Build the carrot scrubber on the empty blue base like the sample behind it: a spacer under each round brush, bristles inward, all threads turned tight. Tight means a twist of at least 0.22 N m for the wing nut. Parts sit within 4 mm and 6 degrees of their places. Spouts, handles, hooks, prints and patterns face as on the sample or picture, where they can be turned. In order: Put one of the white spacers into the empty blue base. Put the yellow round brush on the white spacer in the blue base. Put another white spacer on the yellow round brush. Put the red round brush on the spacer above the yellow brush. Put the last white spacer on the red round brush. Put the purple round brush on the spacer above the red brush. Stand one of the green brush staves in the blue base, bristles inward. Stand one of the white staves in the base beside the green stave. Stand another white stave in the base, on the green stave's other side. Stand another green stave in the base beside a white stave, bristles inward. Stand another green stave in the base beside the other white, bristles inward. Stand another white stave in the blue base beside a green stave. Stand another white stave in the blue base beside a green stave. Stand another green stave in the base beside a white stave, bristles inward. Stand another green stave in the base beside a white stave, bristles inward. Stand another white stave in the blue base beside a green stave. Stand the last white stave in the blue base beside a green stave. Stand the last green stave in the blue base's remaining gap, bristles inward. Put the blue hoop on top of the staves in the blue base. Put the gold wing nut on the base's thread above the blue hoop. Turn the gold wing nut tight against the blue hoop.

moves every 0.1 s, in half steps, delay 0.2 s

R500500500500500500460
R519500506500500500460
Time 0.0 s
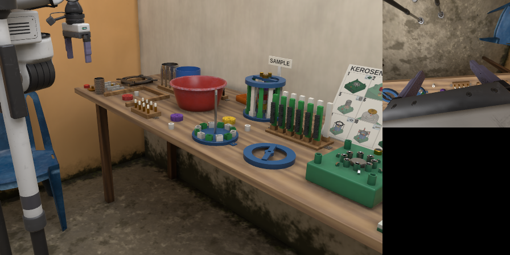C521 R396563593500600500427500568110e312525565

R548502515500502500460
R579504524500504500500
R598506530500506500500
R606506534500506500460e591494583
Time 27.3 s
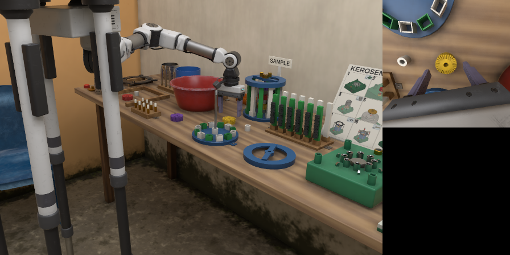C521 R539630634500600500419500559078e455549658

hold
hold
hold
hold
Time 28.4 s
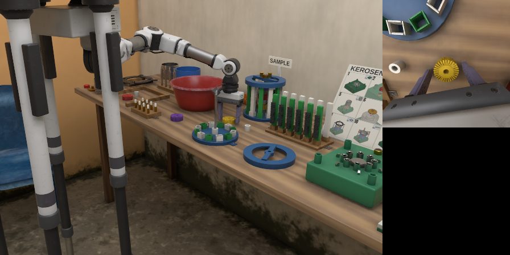C521 R539636633500600500419500559074e455552658

R500500500500500500460
R500500500500500500460
R500500500500500500490
R500500500500500500490
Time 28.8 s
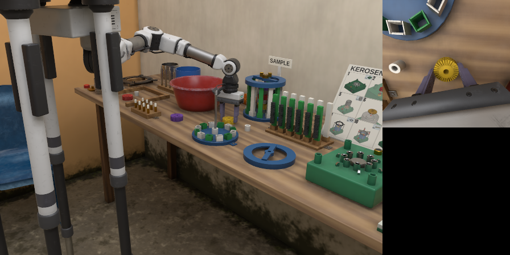C521 R539636633500600500419500559054e455552658

R500500500500500500490
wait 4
R500470500
R500436500
R498404500
R498392496
R495386488
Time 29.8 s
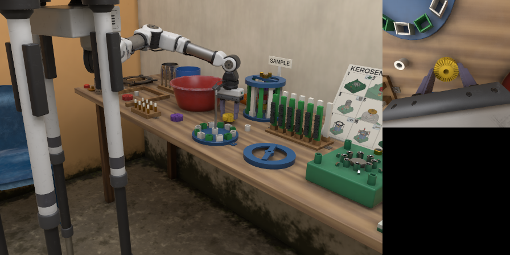C521 R539633633500600500419500559054e454549658

R492388479
R489392469
R486398457
R480408442
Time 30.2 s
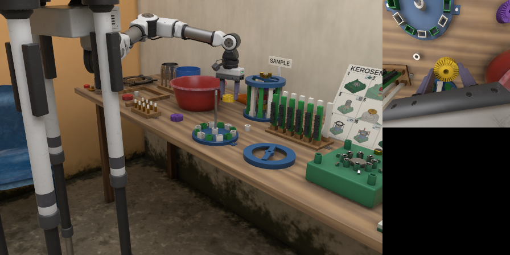C521 R538611632500600500419500559054e451537657

R474420426500500500500e501472490
R471440412e505484491
R469458409500500500500e514500495
R471476416e520514498
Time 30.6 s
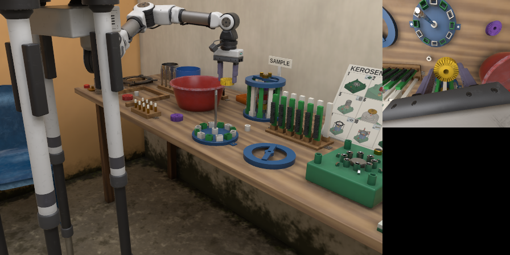C521 R534588619500600500419500559054e450527654

R479488434e520514498
R488498463
hold
R500500498
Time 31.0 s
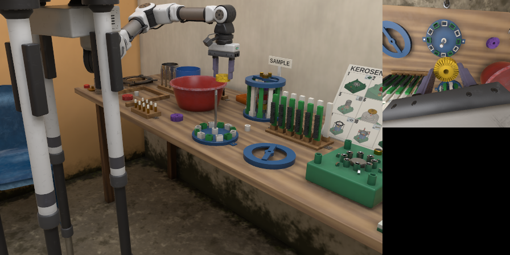C521 R529582602500600500419500559054e453528654

hold
R498502498
R486506485
R477514472
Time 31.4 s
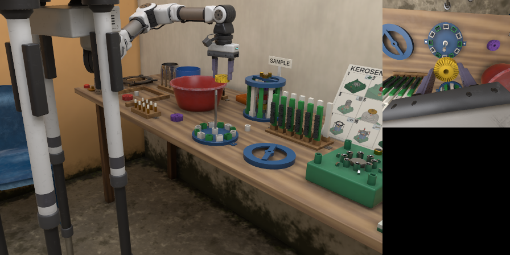C521 R528582600500600500419500559054e454528653

R473518467
R475520470
R484522482
R493522491
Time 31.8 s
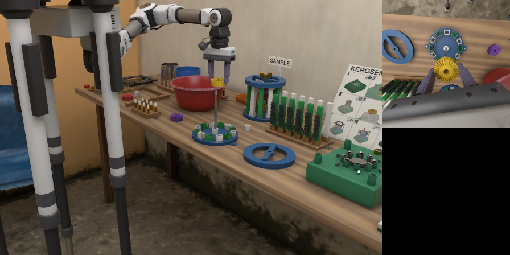C521 R523585595500600500419500559054e453528654

R500520498
R500516500
R500510500
hold
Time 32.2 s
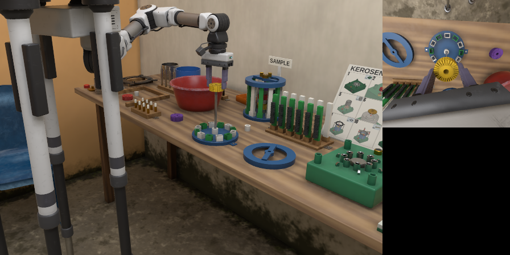C521 R522589593500600500419500559054e454530654

hold
hold
R500514500500492500509
R500528500504486498500
R502538502515482490500
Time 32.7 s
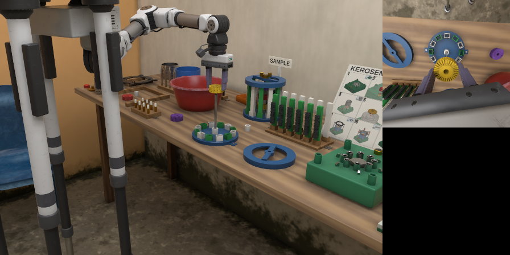C521 R522591593500600500419500559054e454531654

R502536502526482483500
R504536504534480480500e530490483
R504538502538482480509e548502477
R504540502538482482500e557496468
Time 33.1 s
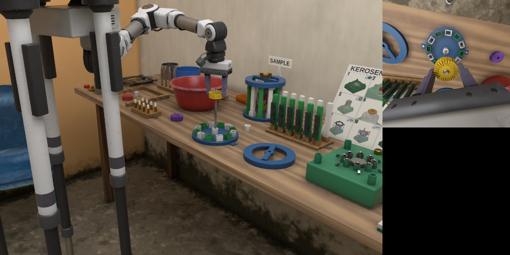C521 R522597594505599510413500549055e456528653

R502540502538482482500
R502542500538488482500
R502546500537496484500
R504556500523500492500
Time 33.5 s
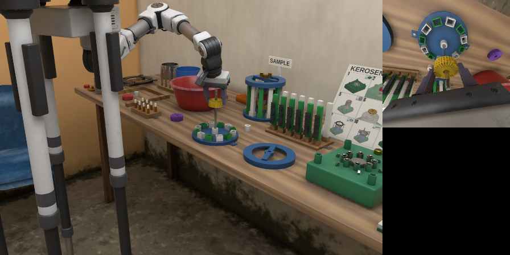C521 R522605594515592537407500537055e466527646

R504564500
R504572500
R504570498
R502554498
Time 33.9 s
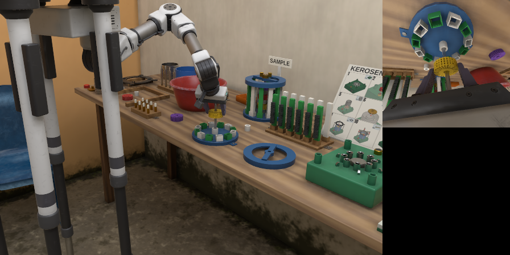C521 R522616594520583553406500535054e478529639

R502536498
R504518500
hold
hold
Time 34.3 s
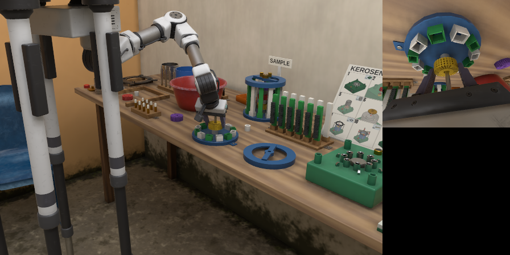C521 R522626594520583553407500535054e481536638

hold
R504502500500500498516
hold
hold
R502502500498502500500
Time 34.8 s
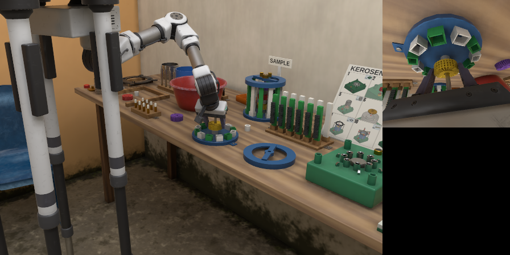C521 R522628594520583553406500535054e482537638

hold
hold
hold
hold
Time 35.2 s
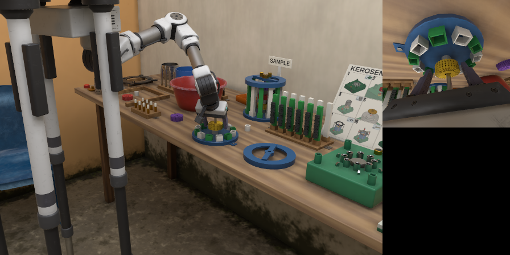C521 R522628594520583552407500536070e482537638

R492470485
R487438471
R487410469496500502500
R492396479492500505500e467450509
R495392490486500505500
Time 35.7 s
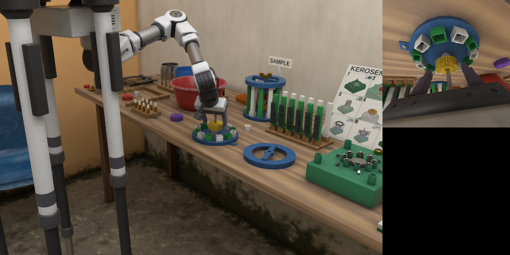C521 R521622591521583552407501536070e481533637

R498396498479500508500
R500402504471498511500
R497410510465498514500
R485432528469498513500
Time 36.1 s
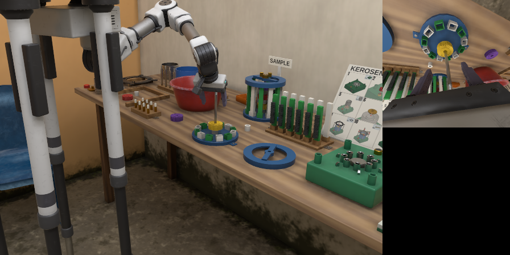C521 R520601588517588544407500536070e472524641

R471454549477496510500
R455472573484494506500
R443480590488490503500
R435488597490490503500
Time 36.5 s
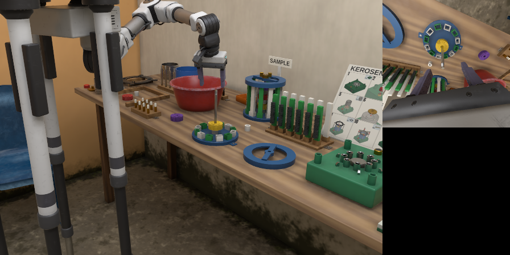C521 R517586593509596525406500534070e456523650

R434492599492490503500
R434496599494490503500
R434496599496490502476
R433498597496490502500
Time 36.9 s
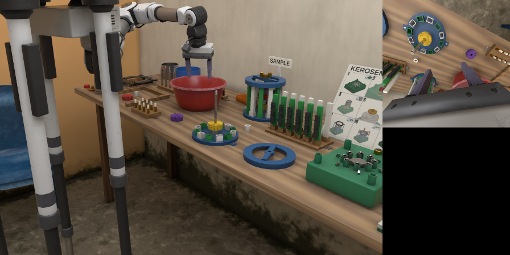C521 R505583612506598518404501528070e431528659

R435500597496490502500
R436500599496490502500
R436500599496490502500e397502476
R435500597496490500500e404490467
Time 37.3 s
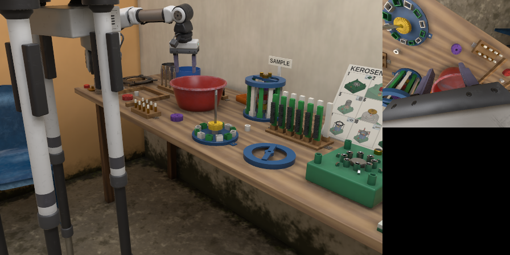C521 R491582632504599514402501522052e406535660

R433500597498490500500e416500468
R433500597498490500500e431522475
R436502599496490500500e441524478
R435500597496490500500e449516477
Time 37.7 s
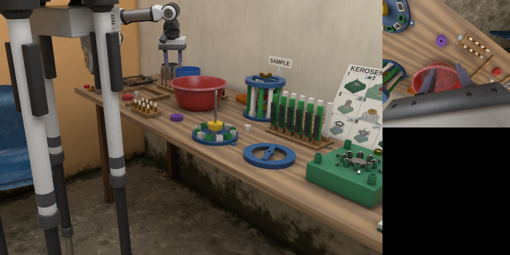C521 R479582650502599512401501516046e386536655

R435500597496490502500e458514480
R435500597496490502500
R436502599496490500500
R433502597498490500500
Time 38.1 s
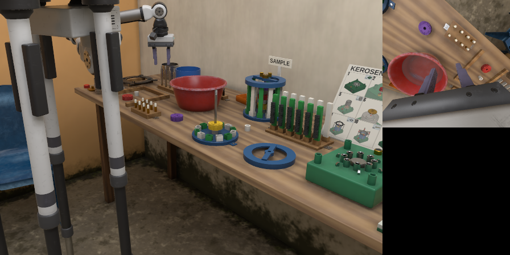C521 R464582673501600509400501508046e375540650

R435502597498490500500e487490489
R437504597496490500500e493478491
R437506597496490500500e502484498
R437514597496490500500
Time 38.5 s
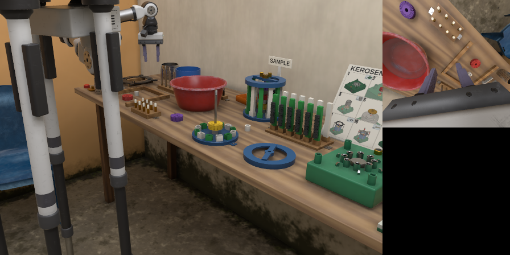C521 R452583690501600506400500502046e371542648

R439522597498490500500
R441532594498490500500
R443542590498490500500
R448558584498492500500
